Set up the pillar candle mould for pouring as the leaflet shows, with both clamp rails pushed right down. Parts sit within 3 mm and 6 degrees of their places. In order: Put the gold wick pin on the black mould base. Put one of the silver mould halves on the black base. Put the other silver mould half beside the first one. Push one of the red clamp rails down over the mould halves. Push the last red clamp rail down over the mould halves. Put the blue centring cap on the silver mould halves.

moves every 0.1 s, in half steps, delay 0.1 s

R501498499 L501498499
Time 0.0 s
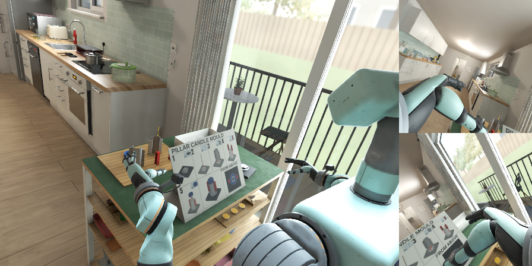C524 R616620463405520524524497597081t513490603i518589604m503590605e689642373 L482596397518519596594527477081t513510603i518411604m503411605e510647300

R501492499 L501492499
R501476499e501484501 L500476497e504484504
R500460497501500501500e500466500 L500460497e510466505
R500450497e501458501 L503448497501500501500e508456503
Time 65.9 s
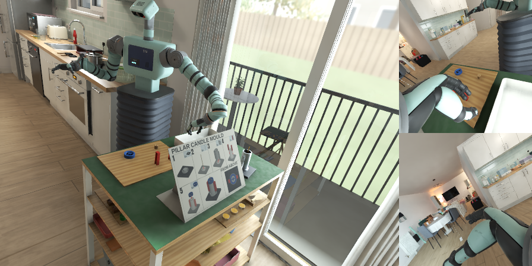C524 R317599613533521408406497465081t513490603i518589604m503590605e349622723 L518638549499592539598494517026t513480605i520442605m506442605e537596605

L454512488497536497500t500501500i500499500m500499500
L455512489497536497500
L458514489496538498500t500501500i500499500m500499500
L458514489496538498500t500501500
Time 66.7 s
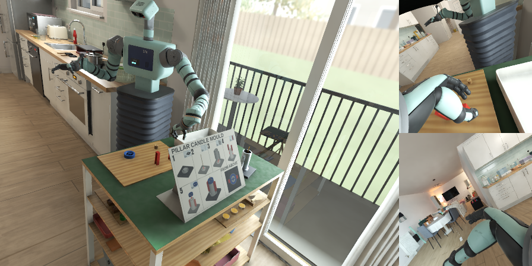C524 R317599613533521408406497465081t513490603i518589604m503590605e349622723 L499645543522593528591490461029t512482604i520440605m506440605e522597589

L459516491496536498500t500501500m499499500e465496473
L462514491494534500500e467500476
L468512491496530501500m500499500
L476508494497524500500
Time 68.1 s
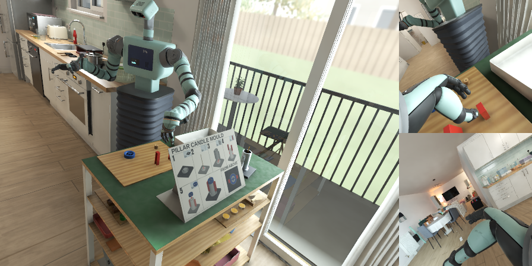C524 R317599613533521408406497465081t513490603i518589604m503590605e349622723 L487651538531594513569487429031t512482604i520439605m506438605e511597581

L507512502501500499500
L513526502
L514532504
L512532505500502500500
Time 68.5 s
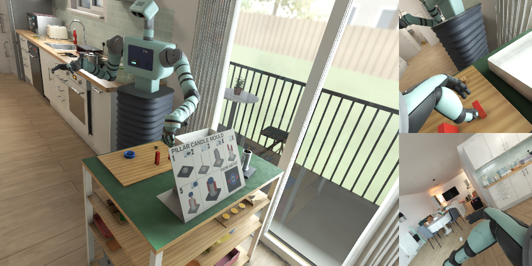C524 R317599613533521408406497465081t513490603i518589604m503590605e349622723 L489655539532594514569487429031t512482604i520439605m506438605e509599581

L511528506
L508524506
L507512505
L503502503
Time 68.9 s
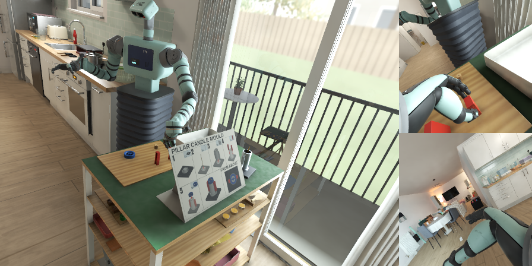C524 R317599613533521408406497465081t513490603i518589604m503590605e349622723 L491662539532594514568488428031t512482604i520439605m506438605e507602582

hold
hold
Lt500497500i500503500m500503500
Lt500495500i500505500m500505500
Li500505500m500505500
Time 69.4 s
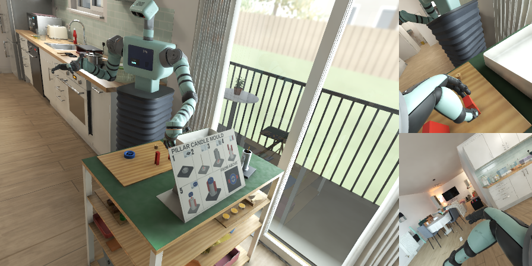C524 R317599613533521408406497465081t513490603i518589604m503590605e349622723 L492662539532594514568487428029t512481604i520440605m506440605e507602583

Lt500496500i500505500m500505500
Lt500496500i500505500m500505500
Lt500496500i500505500m500505500
Lt500501500i500505500m500501500
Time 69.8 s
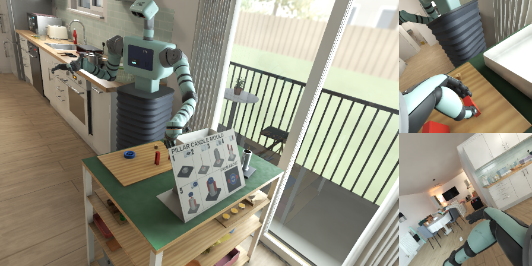C524 R317599613533521408406497465081t513490603i518589604m503590605e349622723 L492662539532594514568487428018t513477605i520446605m506445606e507602583

Lt500497499i499501499m500502499
Lt501494498i499501499m500503498
Lt501493498
Lt501493498i500503499
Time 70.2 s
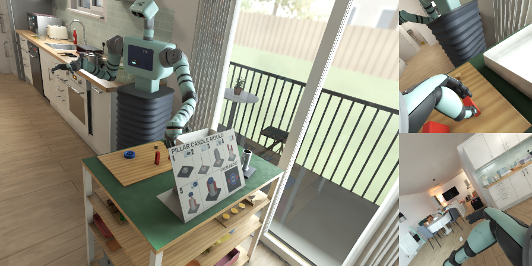C524 R317599613533521408406497465081t513490603i518589604m503590605e349622723 L492662539532594514568487428017t513477604i520447605m506446605e507602583

Lt500494499
hold
L500492503m499504499
L500478503
L501464501
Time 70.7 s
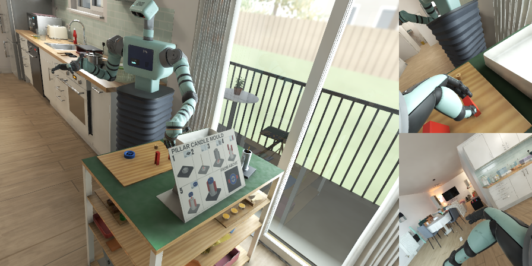C524 R317599613533521408406497465081t513490603i518589604m503590605e349622723 L491662539532594514568487428017t513476604i520447605m506446605e507602583

L503460500500496500500
L505464503500492500500
L512472505501486501500
L520480504500480503500
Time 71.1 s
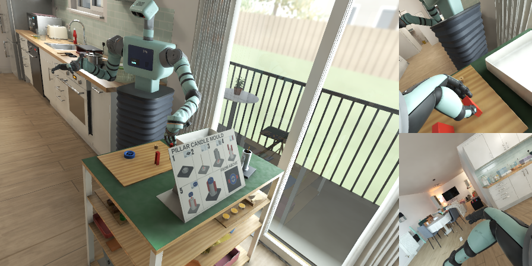C524 R317599613533521408406497465081t513490603i518589604m503590605e349622723 L492654540532594514570487430016t513476604i520448605m505446605e512599583

L527484506500472503500
L531486507500466503500
L534486507498464504500
L534486507498464504500
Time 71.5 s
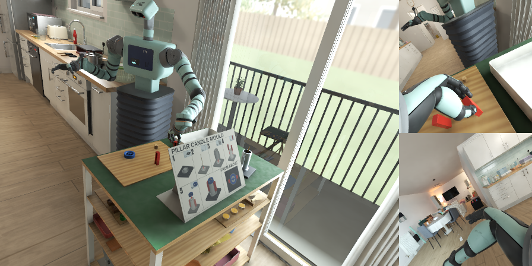C524 R317599613533521408406497465081t513490603i518589604m503590605e349622723 L497651540526594520583488446015t513475604i520448605m505446605e519597586

L534486507500462503500
L534484507500462503500
L534484507498464504500
L534486507497464503500
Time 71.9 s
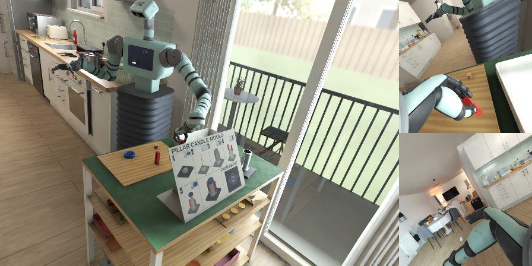C524 R317599613533521408406497465081t513490603i518589604m503590605e349622723 L504649542517595526595490472015t513475604i520449605m505446605e527595592

L534486507497464503500
L534484507497464503500
L532484506497462503500
L534486505497462503500
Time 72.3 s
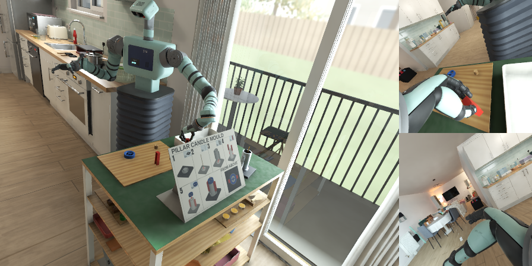C524 R317599613533521408406497465081t513490603i518589604m503590605e349622723 L512646543508596527600492499015t513475604i520449605m505446605e534594599

L535486506497464503500e523502538
L534484507497464500500
L532484506497464500500
L532486506496464501500
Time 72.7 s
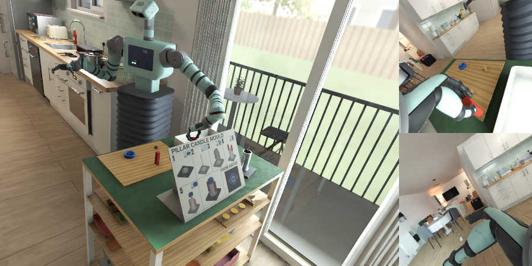C524 R317599613533521408406497465081t513490603i518589604m503590605e349622723 L519643544499597526596494527015t513475604i520449605m505446605e540593608

L532488506496462501500
L534488505497462500500
L534488505497464500500
L532490506496464501500t499495499i500501500
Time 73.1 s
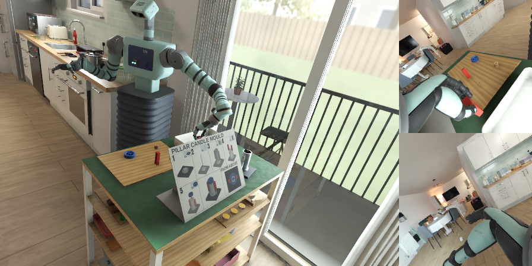C524 R317599613533521408406497465081t513490603i518589604m503590605e349622723 L526641545491597522584495554015t513475604i520449605m505446605e545592617

L532490506496464501500
L534490505497464500500
L532492506497464500500
L532492506496462498500
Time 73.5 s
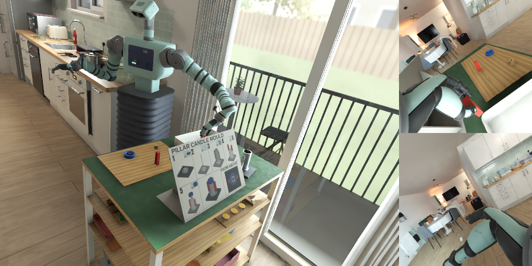C524 R317599613533521408406497465081t513490603i518589604m503590605e349622723 L534639545485598516566498575015t513475604i520449605m505446605e548592625

L532492506496462498500
L531492504496464498500
L531492504496464498500
L532492503496464498500e500504533
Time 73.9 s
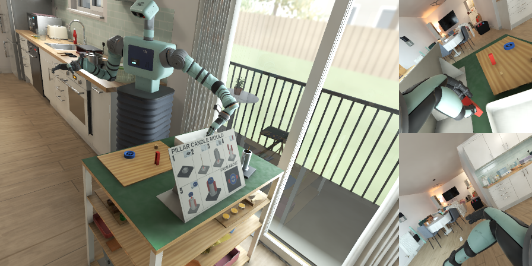C524 R317599613533520408406497465081t513490603i518589604m503590605e349622723 L541638546482598509543500590015t512475604i520449605m505446605e549592634

L534490505496464498500
L532492506497462497500
L531492504497462497500
L531492502497464497500
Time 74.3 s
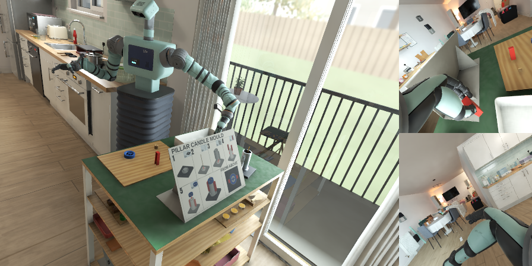C524 R317599613533520408406497465081t513490603i518589604m503590605e349622723 L549637547482598501516502599015t512475604i520449605m505446605e550591640

L531490502497464497500
L531492502497464497500
L531492502499464496500
L533492500499462496500
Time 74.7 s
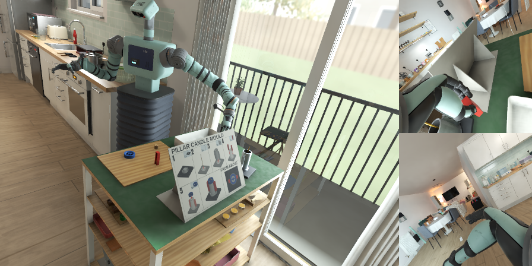C524 R317599613533520408406497465081t513490603i518589604m503590605e349622723 L556636547484599494488504599015t512475604i520449605m505446605e551590644

L530490497496462496500e496510504
L530490495497464494500e494514500
L529490493499464496500
L529490490499462496500
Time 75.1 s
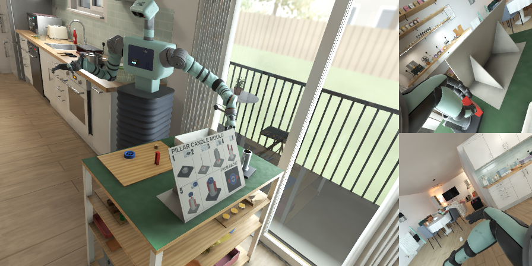C524 R317599613533520408406497465081t513490603i518589604m503590605e349622723 L564634546490599489461506592015t512475604i520449605m505446605e550591645

L528488486500462494500
L525488483500464494500
L521488478499464496500
L518488475500464497500
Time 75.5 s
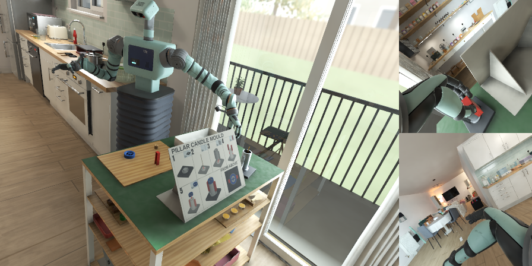C524 R317599613533521408406497465081t513490603i518589604m503590605e349622723 L571633543496599487437508577015t512475604i520449605m505446605e549593641

L517488474502470496500
L517490471502478496500
L523490460500484497500
L531492453499490499500
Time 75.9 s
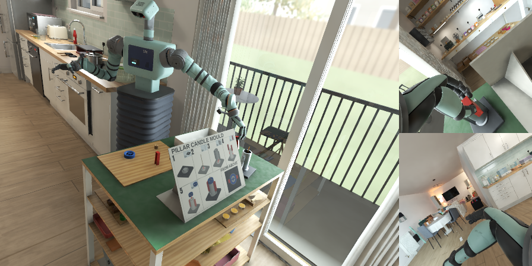C524 R317599613533521408406497465081t513490603i518589604m503590605e349622723 L575631538501599487421509561015t512475604i520449605m505446605e548594632

L529498460
L523504471
L515512487
L506518500
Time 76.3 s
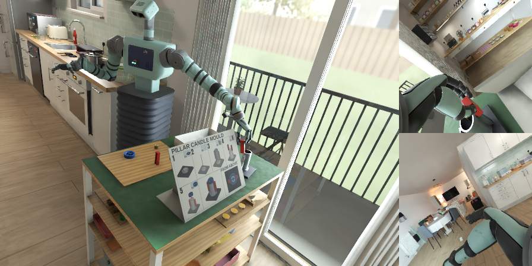C524 R317599613533521408406497465081t513490603i518589604m503590605e349622723 L582632529502599487418509557015t512475604i520449605m505446605e546593621

L500512503
hold
hold
hold
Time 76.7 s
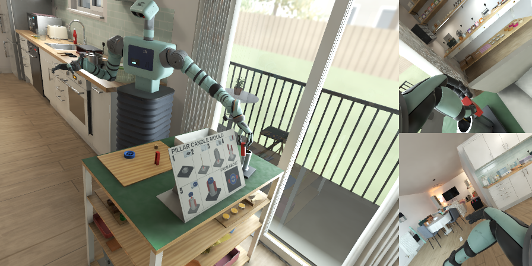C524 R317599613533521408406497465081t513490603i518589604m503590605e349622723 L583634529502599486419510557015t512475604i520449605m505446605e545594621

L499496501
L497496503
L496496501
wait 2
L497496500504504496500
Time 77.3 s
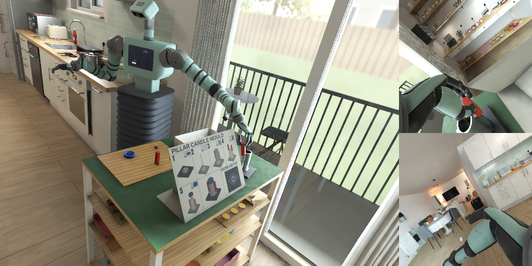C524 R317599613533521408406497465081t513490603i518589604m503590605e349622723 L583635529502599486419510557015t512475604i520449605m505446605e545594621

L496498501507508493500
L496498501510512491500
L496498501512516489500
L496500501509512492500
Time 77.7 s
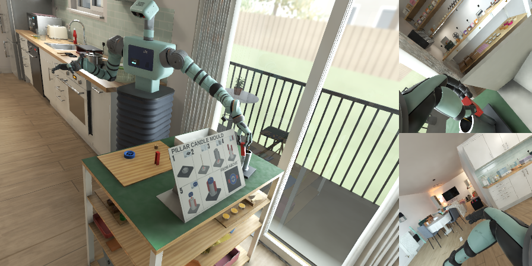C524 R317599613533521408406497465081t513490603i518589604m503590605e349622723 L582635529507599492424510564015t512475604i520449605m505446605e546593620

L497502503506508495500
L497504503
L497506503
L501502504
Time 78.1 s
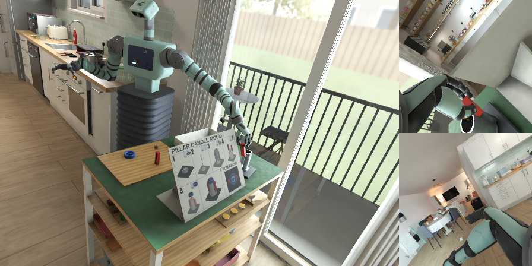C524 R317599613533521408406497465081t513490603i518589604m503590605e349622723 L582636530510599495427510568015t512475604i520449605m505446605e546592620

L504498504
L505496503
L507496499
L507498499500500506500
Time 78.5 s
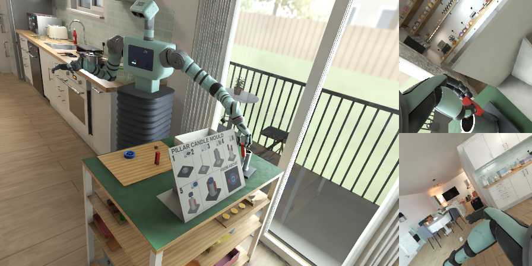C524 R317599613533521408406497465081t513490603i518589604m503590605e349622723 L583637530510599495427510568015t512475604i520449605m505446605e546592621

L508496500498500513500
L510494502496500517500
L511496503495500518500
L511496503496500520500
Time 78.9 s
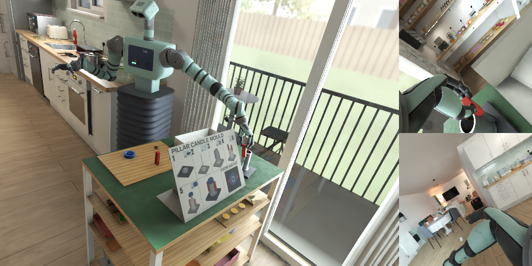C524 R317599613533521408406497465081t513490603i518589604m503590605e349622723 L585637530500600494427504568015t513475604i520449605m505446605e546591620

L511496503496500520500
L510498502496500517500
L507502502498500515500
L506502500498500513500
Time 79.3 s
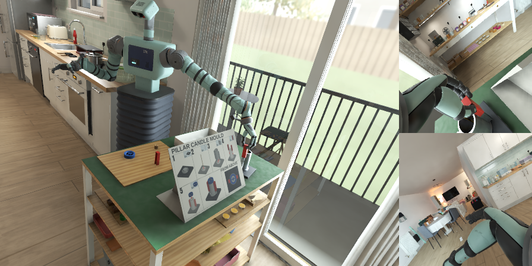C524 R317599613533521408406497465081t513490603i518589604m503590605e349622723 L588637530485599491427495568015t512475604i520449605m505446605e546590618

L504504502498500510500
hold
hold
L499496501500500500500
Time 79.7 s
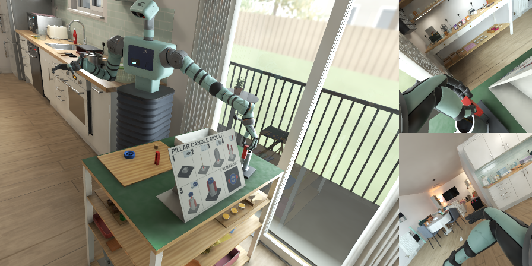C524 R317599613533521408406497465081t513490603i518589604m503590605e349622723 L588639530479597490427491568015t512475604i520449605m505446605e545590615

hold
hold
L499510501
L499524501
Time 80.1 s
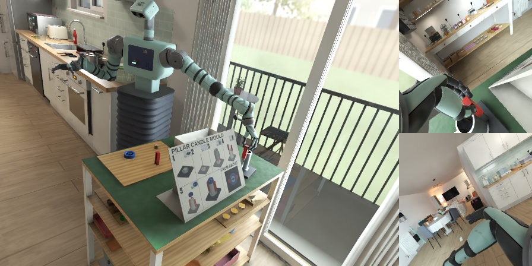C524 R317599613533521408406497465081t513490603i518589604m503590605e349622723 L588639530479597490427491568015t513475604i520449605m505446605e545590615

L497532500
L497534500
L499532501
L499528501
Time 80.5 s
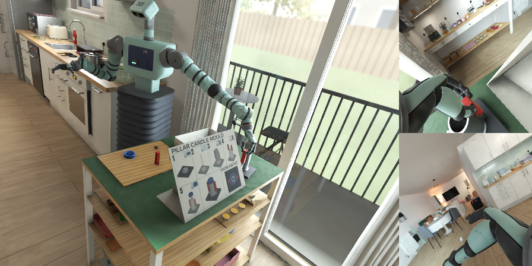C524 R317599613533521408406497465081t513490603i518589604m503590605e349622723 L588647530479597490427491568015t513475604i520449605m505446605e543593614

L499524501
L499520501
L499516501
L499510501
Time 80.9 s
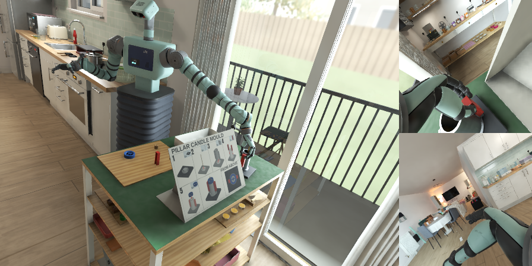C524 R317599613533521408406497465081t513490603i518589604m503590605e349622723 L588653530479597490427491568015t513475604i520449605m505446605e541595611

L499504501
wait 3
Lt499498499m500502499
Lt500499500i500499500m500500501
Lt500501500m500499500
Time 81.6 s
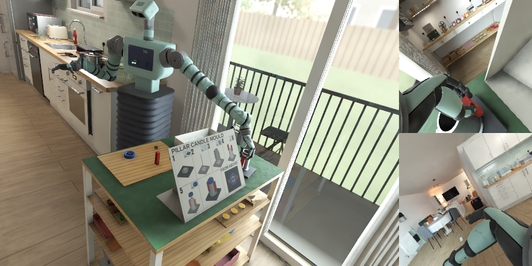C524 R317599613533521408406497465081t513490603i518589604m503590605e349622723 L588654530479597490427491568015t512475604i520449605m505446605e540595611

Lt500502500i500498500m500498500
Lt500503500i500497500m500498499
Lt500503500i500496500m500497500
Lt500504500i500493500m500496500
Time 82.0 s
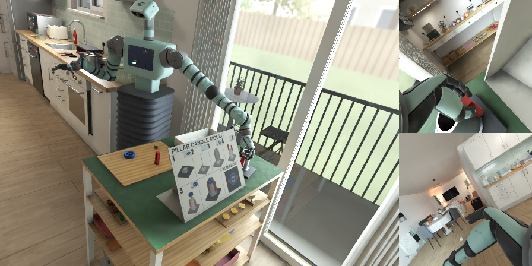C524 R317599613533521408406497465081t513490603i518589604m503590605e349622723 L589654531479597490427491568020t512478604i520446605m505444605e540595611

hold
hold
hold
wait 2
L497480500
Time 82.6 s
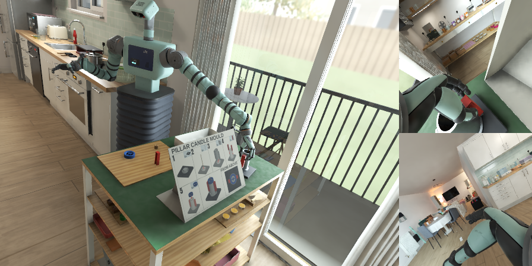C524 R317599613533521408406497465081t513490603i518589604m503590605e349622723 L589654531479597490427491568028t512481604i520440605m505440605e540595611

L499462501
L499452501
L494452503
L484464506
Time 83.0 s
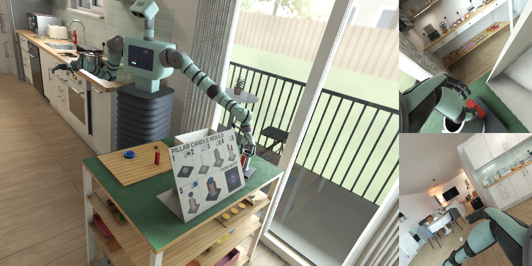C524 R317599613533521408406497465081t513490603i518589604m503590605e349622723 L588648530479597490427491568028t512481604i520440605m505440605e542594613

L471478510
L455488516
L439494522
L422502530500500503500
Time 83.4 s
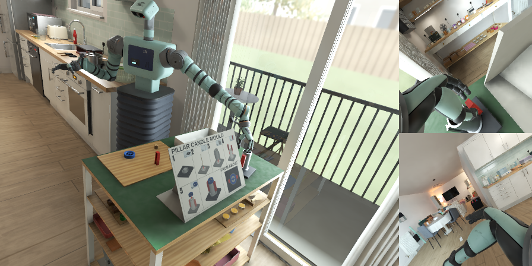C524 R317599613533521408406497465081t513490603i518589604m503590605e349622723 L583643532480597490427492568028t512481604i520440605m505440605e545594621

L408508532
L400510520503502503500
L398510506
L397508493
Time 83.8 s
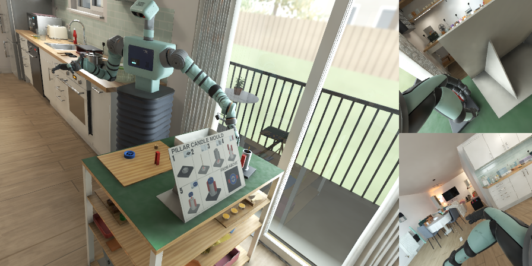C524 R317599613533520408406497465081t513490603i518589604m503590605e349622723 L564645538479597490427491568028t512481604i520440605m505440605e545598632

L396506486503502503500t500501500m500499500
L396506483
L396504483500502503500
L398504482500502503500i500499501
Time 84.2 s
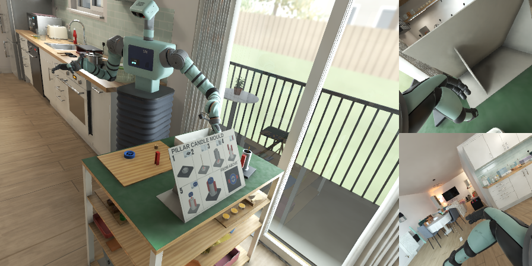C524 R317599613533521408406497465081t513490603i518589604m503590605e349622723 L542647536478597492428490568029t512482604i520440605m505440605e541604630

L400506482501502501500
L399506480501502501500
L399506480501502501500
L399506480501502501500
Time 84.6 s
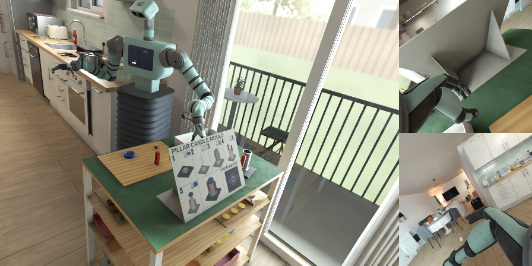C524 R317599613533521408406497465081t513490603i518589604m503590605e349622723 L520649532477597492429489569030t512482604i521439606m505439605e534610624

L399506480501502501500t500501500m500499500
L399506480500502503500
L400506482500502503500
L409504485501502501500e447516462
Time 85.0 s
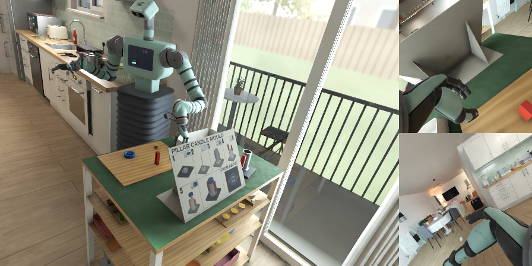C524 R317599613533521408406497465081t513490603i518589604m503590605e349622723 L497651528476597493430488570031t512482604i521439606m505439605e522617615

L420500486501502501500i499499500
L442498490
L463496495
L482496500
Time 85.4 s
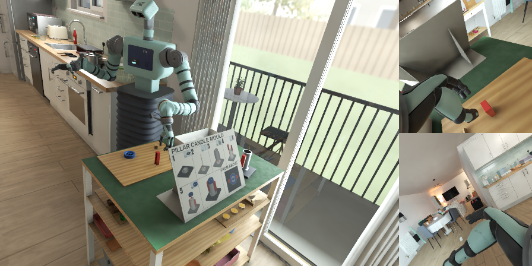C524 R316599613533521408406497465081t513490603i518589604m503590605e349622723 L480652525476597494430487570032t512483604i520439606m505438605e512620608

hold
L500496500
hold
L500500500
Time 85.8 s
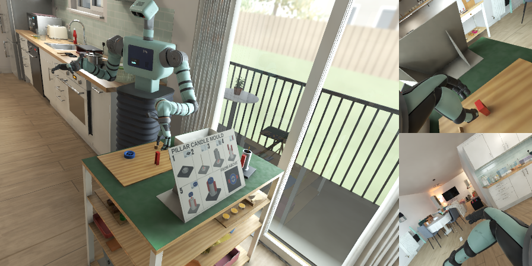C524 R317599613533520408406497465081t513490603i518589604m503590605e349622723 L477652525475597494430487571032t512483604i520438606m505438605e510621607

L500512500
L499526499
L493534498
L490536498
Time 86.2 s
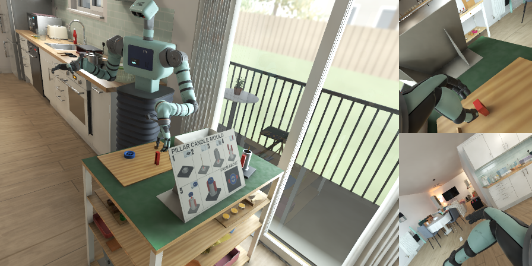C524 R317599613533521408406497465081t513490603i518589604m503590605e349622723 L477655524475597494430486571032t512483604i520438606m505438605e510621607

L492532500
L494526500
L497512500
hold
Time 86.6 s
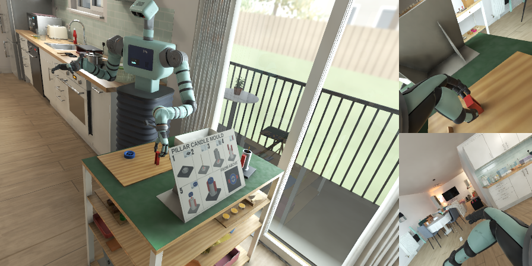C524 R317599613533521408406497465081t513490603i518589604m503590605e349622723 L475663524475597494430487571032t512483604i520438606m505438605e508622608

L501498501
hold
Lt501497500i500504500m500503500
Lt501495500i500506500m500505500
Li500507500m500505500
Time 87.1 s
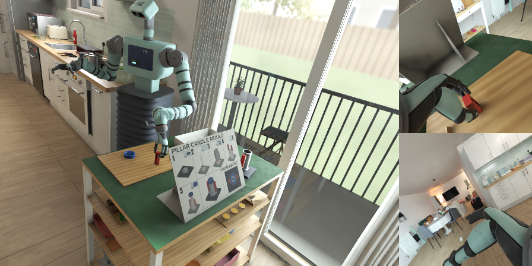C524 R317599613533521408406497465081t513490603i518589604m503590605e349622723 L475663524475597494431487571029t512481604i520440606m505440605e508622608

Lt500496500i500507499m500505500
Lt500496500i500507499m500505500
Li500506500m500505500
Lt500501500i501500500m500501500
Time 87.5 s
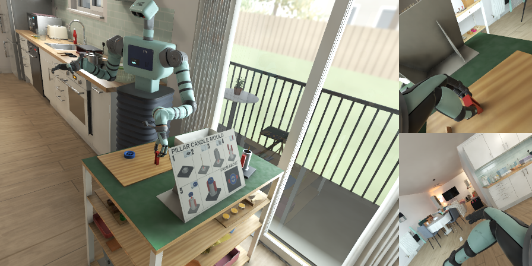C524 R317599613533521408406497465081t513490603i518589604m503590605e349622723 L475663524475597494430487571019t513478605i520447605m505446606e508622608

Lt500496499i500501499m500501499
Lt501494499i499502499m500501499
Lt501492498i499503499m500503499
Lt500494499
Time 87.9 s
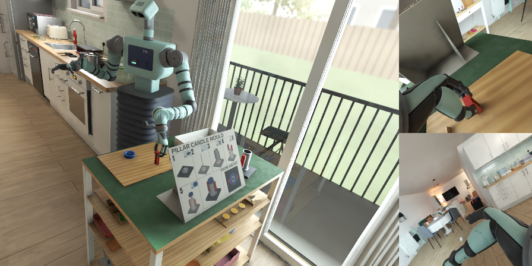C524 R317599613533521408406497465081t513490603i518589604m503590605e349622723 L475663524475597494430487571018t513477605i520447605m505446605e508622608

Li500504499
hold
hold
hold
